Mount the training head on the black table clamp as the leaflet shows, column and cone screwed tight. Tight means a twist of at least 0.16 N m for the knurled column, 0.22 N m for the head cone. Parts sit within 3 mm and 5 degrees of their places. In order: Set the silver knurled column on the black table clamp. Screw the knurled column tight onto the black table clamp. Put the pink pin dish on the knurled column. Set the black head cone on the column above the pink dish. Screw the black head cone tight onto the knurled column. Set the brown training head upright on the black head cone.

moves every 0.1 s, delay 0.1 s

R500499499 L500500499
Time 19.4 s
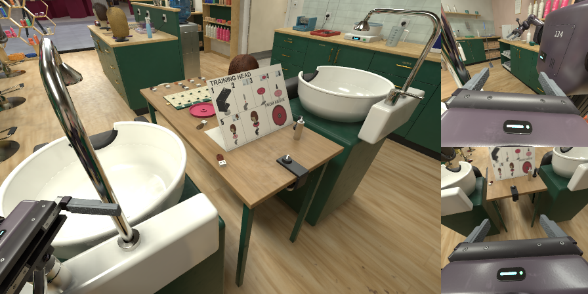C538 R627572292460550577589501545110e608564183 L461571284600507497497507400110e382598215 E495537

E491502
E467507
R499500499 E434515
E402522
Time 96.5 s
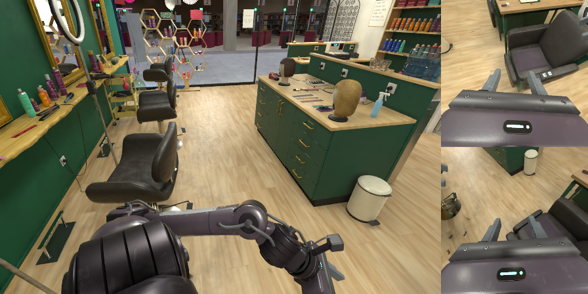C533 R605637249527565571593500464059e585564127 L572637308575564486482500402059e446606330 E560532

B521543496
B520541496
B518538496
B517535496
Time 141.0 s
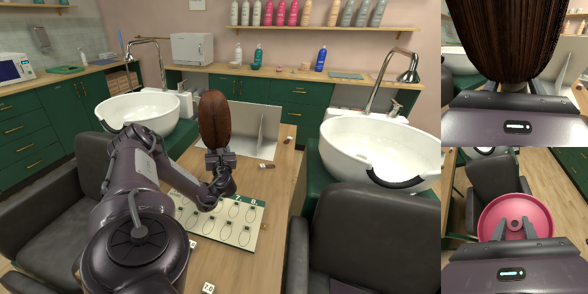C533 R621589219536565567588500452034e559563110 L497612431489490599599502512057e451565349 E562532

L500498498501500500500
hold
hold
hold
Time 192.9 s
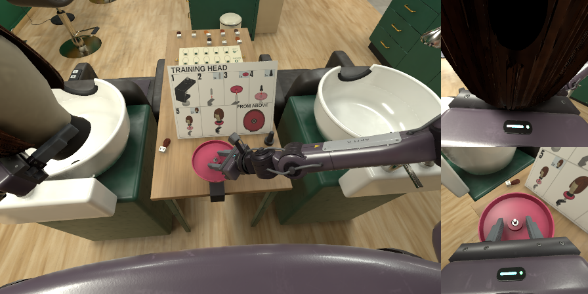C558 R496659338436564542555500584048e602571296 L429575312559489580581500441058e380531199 E496557

R503490498
R505481496
R508473494e512482495
R516470496499502501510
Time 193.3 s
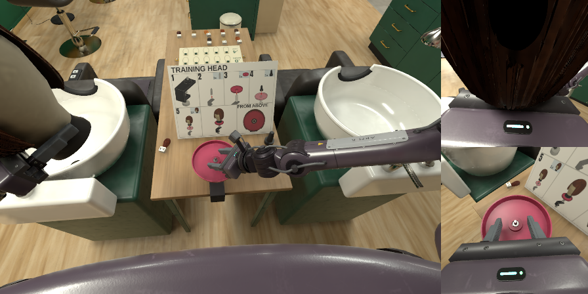C558 R497653337436564542555500584055e606566294 L429575312559489580581500441058e380531199 E496557

R528473502498505503500
R539477507497509505500
R546481509497511505500
R549489511497514503500
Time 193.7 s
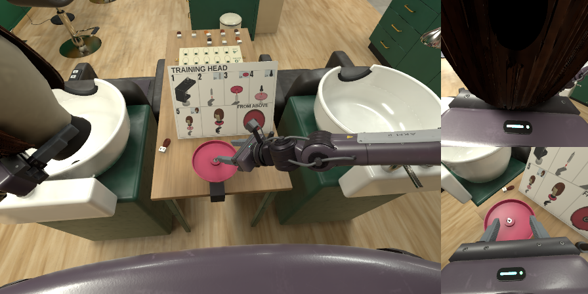C558 R510642339437563546563506577065e619560282 L429575312559489580581500441058e380531199 E496557

R550499513497516501500
R544508515498517499500
R537515517499517498500
R529516516500515499500e499502502
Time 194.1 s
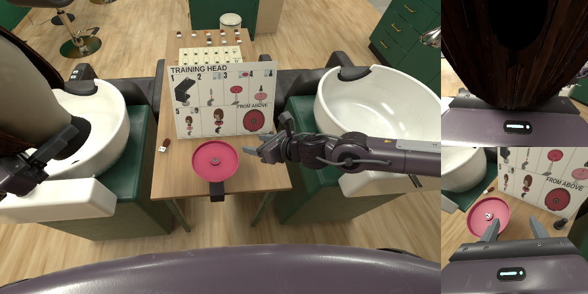C558 R530643345450564558580509560065e623560273 L429575312559489580581500441058e380531199 E496557

R521513514500513499500
R518511514500513500500
R521513516500516500500
R527518517501517499500
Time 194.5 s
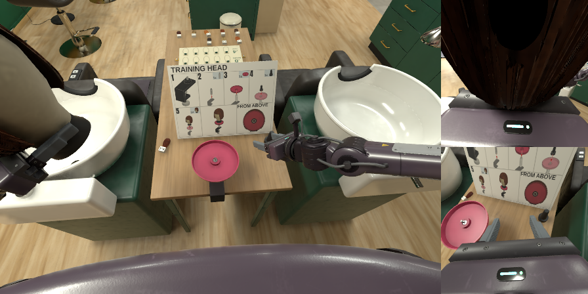C558 R540649352464565567591509541065e622561276 L429575312559489580581500441058e380531199 E496557

R532524516501517498500
R533529514502516496500
R532531512502513495500
R524531513501509495500
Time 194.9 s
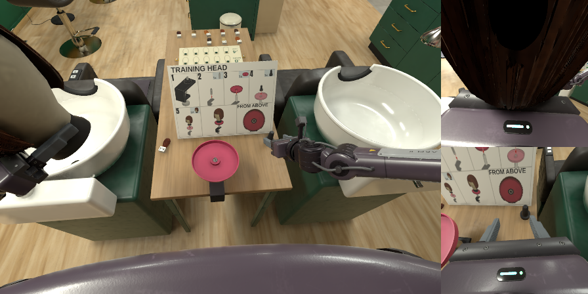C558 R553661359484565575598504518065e618567280 L429575312559489580581500441058e380531199 E496557

R511527518501505497500
R501520520
R499514517e485508515
R500509510
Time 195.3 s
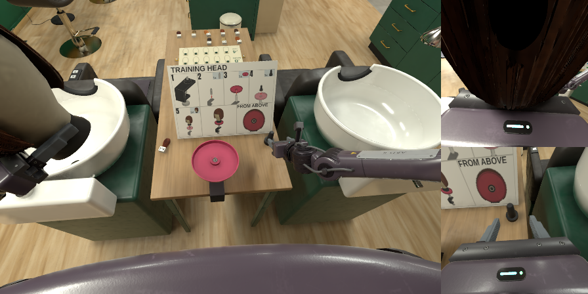C558 R558672368491564576599500511065e612572286 L429575312559489580581500441058e380531199 E496557

hold
R501500499
hold
hold
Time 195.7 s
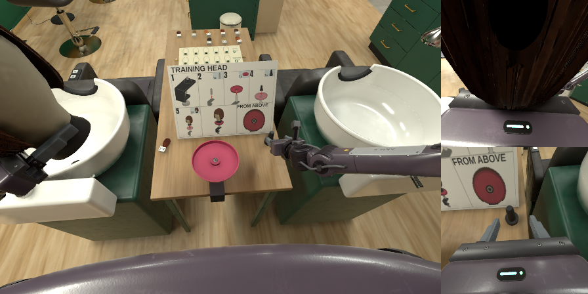C558 R558673370491564576599500511065e611573287 L429575312559489580581500441058e380531199 E496557

R496503504
R493508510
R492511514
R494512516
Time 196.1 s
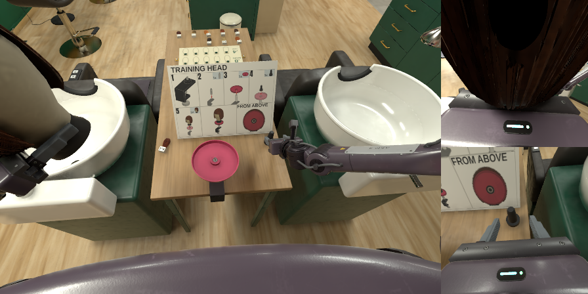C558 R556676373491564576599500511065e607576290 L429575312559489580581500441058e380531199 E496557

R496514516
R498514515500501500460
R499511513500501500460
R499508510500500500460
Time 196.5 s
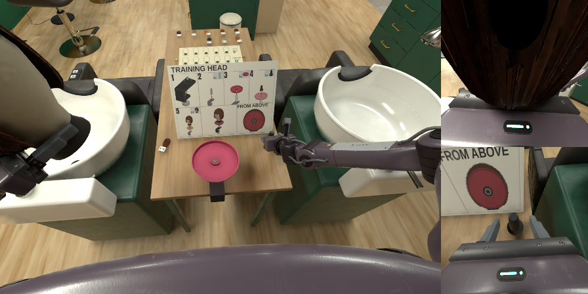C558 R554682380492564576599500511065e600581294 L429575312559489580581500441058e380531198 E496557

R501504505
R501500500500500500460
R501499499500500500466
hold
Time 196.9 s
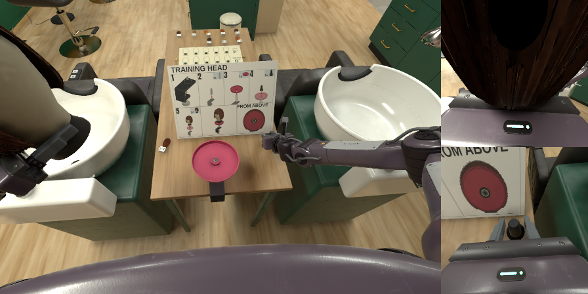C558 R553684382492565576599500511026e598582294 L429575312559489580581500441058e380531198 E496557

R501499499
hold
hold
R501489499
R501478499
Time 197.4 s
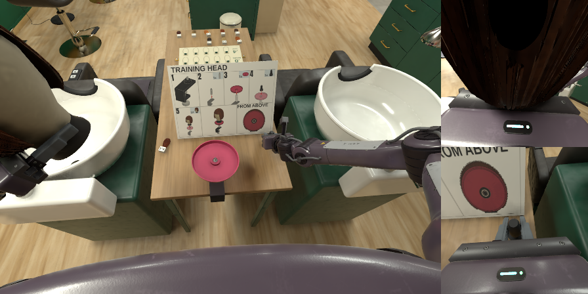C558 R554684382492565576599500511023e599581294 L429575312559489580581500441058e380531198 E496557

R501466499
R501459498
R500454499e517475495
R499453498500499500500e516475494
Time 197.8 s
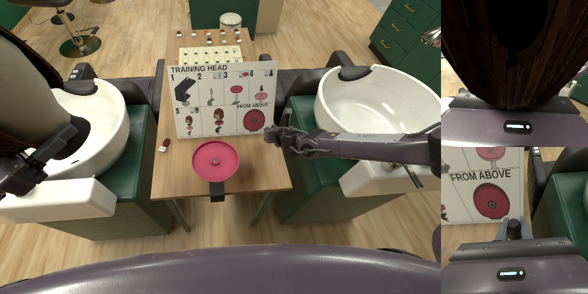C558 R553668382492565576599500511023e607571292 L429575312559489580581500441058e380531198 E496557

R492455494500496500500e515478492
R484459488500493500500e512482492
R473469480500489500500
R463479474500485500500
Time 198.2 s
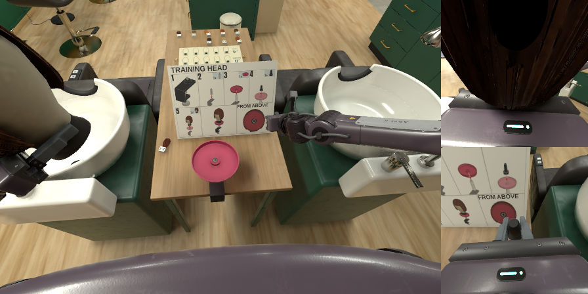C558 R546649377484565575598500521023e613563288 L429575312559489580581500441058e380531199 E496557

R459487470501483500500
R458492470501482501500
R458494470500482501500
R459493469500482500500e495496507
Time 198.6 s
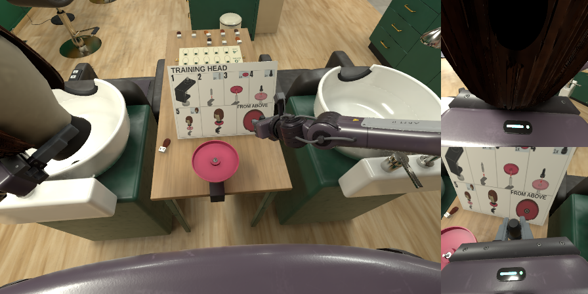C558 R529645366467564569590500543023e614562288 L429575312559489580581500441058e380531199 E496557

R459493469500482500500
R458493469500482500500
R459493468500482500500
R460493468500483501500
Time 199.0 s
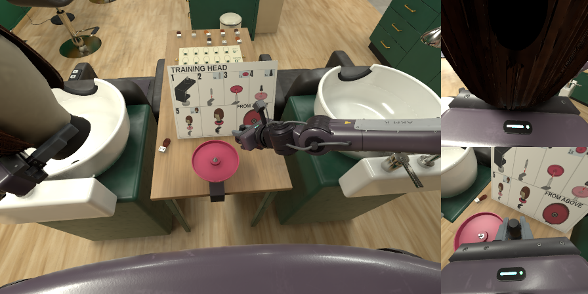C558 R508641351448564556572499569023e610561291 L429575312559489580581500441058e380531199 E496557

R463495470500484501500
R467498473500485500500
R478506481500490500500e486501512
R489514490500495500500e489506508
